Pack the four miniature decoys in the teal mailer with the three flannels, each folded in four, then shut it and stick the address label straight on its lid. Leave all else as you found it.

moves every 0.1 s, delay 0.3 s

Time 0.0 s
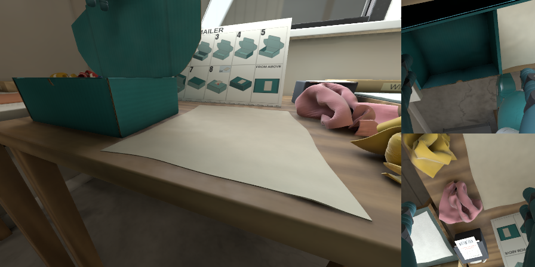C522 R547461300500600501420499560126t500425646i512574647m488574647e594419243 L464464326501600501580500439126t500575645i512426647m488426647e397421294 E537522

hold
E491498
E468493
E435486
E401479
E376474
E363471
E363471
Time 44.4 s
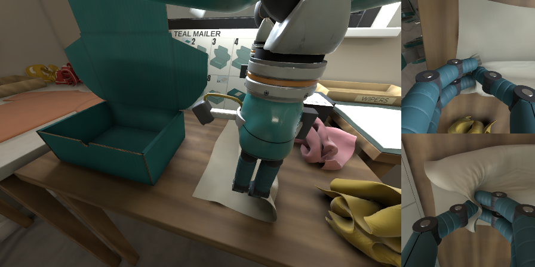C535 R538548341500600500470500405000t500504642i512515646m488517645e588475288 L519547281500600500530500595000t500514644i512503645m488502645e446476294 E500535

R495504502 L494504501
L497502501
Rm500489496
hold
hold
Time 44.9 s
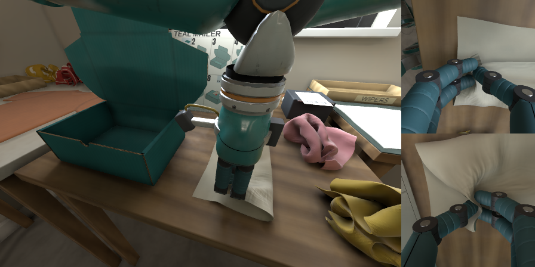C535 R533551342500600500470500405000t500504642i512515646m488517645e583477289 L514551283500600500530500595000t500514644i512503645m488502645e441478294 E500535

R499501502 L498500502
R497502504 L495501504
R496503506 L491503506
R495504507 L489504507
R495504507 L488504507
R495505508 L488504507
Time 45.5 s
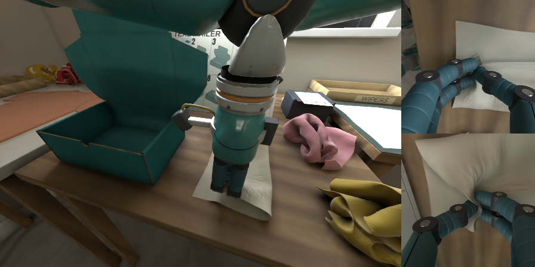C535 R533552343500600500470500405000t500504642i512515646m488517645e582478289 L513551284500600500530500595000t500514644i512503645m488502645e440478294 E500535

R496505507 L489505506
R497506506 L491506505
R498505505 L494505504e495498500
R499504503 L496504503
hold
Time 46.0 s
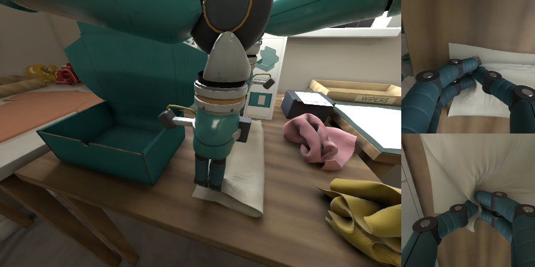C535 R530554347500600499470499405000t500504642i512515646m488517645e576479291 L507553288500600500530500595000t500514644i512503645m488502645e434478293 E500535

R500500501
L499501499
hold
R500500501
Rt500507495i500489496m500492497 Lt500486494i500507496m500506496
Rt500487502i500502499m500503500 Lt500500499i500488501m500489501
Rt500467504i500514501m500513502 Lt500513501i500473502m500475502
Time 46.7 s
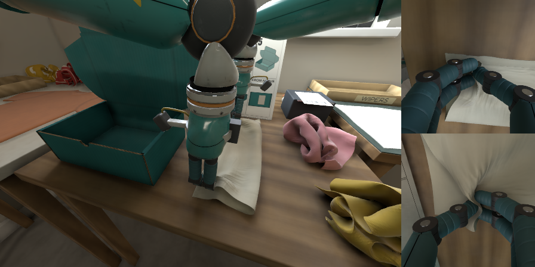C535 R530556348500600499470500404000t500504642i512515646m488517645e574480291 L505555289500600500530500595000t500514644i512503645m488502645e432478293 E500535

Ri500518501m500516502 Lt500517502m500469502
Rt500475502i500516501 Lt500517502i500479501
Rt500486500 Lt500509501i500485500
Rt500493500 Lt500503500i500491500m500495500
Rm500501500
hold
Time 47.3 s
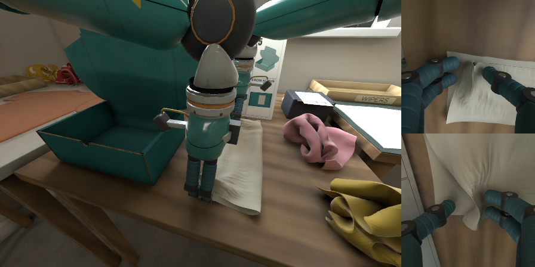C535 R530556348500600500470500405040t500473646i512530646m488531647e574480291 L505555289500600500530500595034t500528645i512479647m488475647e432478293 E500535

hold
hold
R500495500 L500495500
R500489500 L500489500
R500482500 L500482500
R500480499e505486501 L500479500
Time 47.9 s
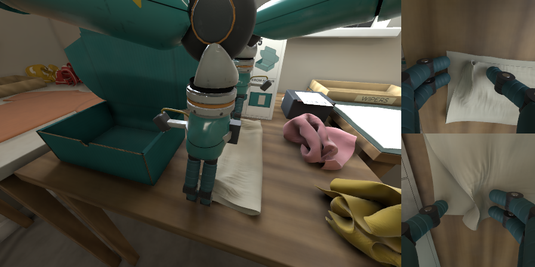C535 R530556348500600500470500405050t500466646i512533646m488533647e574480291 L505555289500600500530500595044t500531645i512470647m488470647e432478293 E500535

R500479500 L500479500
R500482500 L500481501
R500486500 L500486500
R500490500 L500491500
R500495500 L500495500
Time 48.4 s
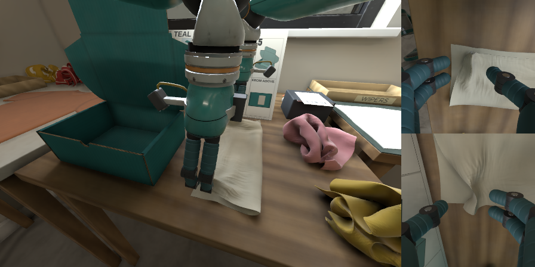C535 R530548354500600500471500404050t500466646i512533646m488533647e577476297 L506546294500600500529500596044t500531645i512470647m488470647e433474298 E500535

R500499500
hold
hold
R506497497500503500500 L502500502t500503500i500497500m500497500
R513494493500505500500 L503499504
R520491490500508500500 L504499505
